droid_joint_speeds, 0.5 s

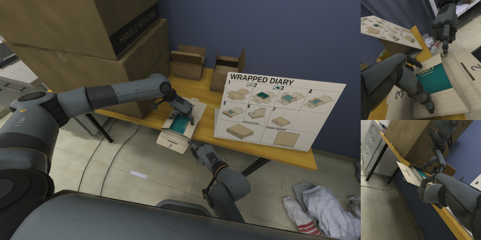R joints -34 18 -41 130 -5 -30 -2, 373 -29 744, 37 24 -90, 74 51 44, 0, tips 35 77 94, 30 110 121, 6 41 64, -13 38 59. L joints 55 54 -64 103 99 -54 -44, 523 60 791, -1 -1 -100, 4 100 -1, 72, tips 17 18 118, 28 -98 125, 6 -44 75, -13 -40 67. Torso joints 584. Base. Head 9 53. Camera 123 11 1330, 59 9 -80, 15 -99 0

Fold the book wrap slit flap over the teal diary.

[0.11, 0.01, 0.04, -0.04, 0.07, -0.04, 0.02, 1.00, 0.000, 0.000, 0.000, 0.000, 0.000, 0.000, 0.000, 0.000, 0.000, 0.000, 0.000, 0.000, 0.00, 0.00, -0.01, 0.01, -0.05, 0.04, 0.09, 0.26, 0.000, 0.000, 0.000, 0.000, 0.000, 0.000, 0.000, 0.000, 0.000, 0.000, 0.000, 0.000, 0.000, 0.000, 0.000, 0.000, 0.00, 0.00]
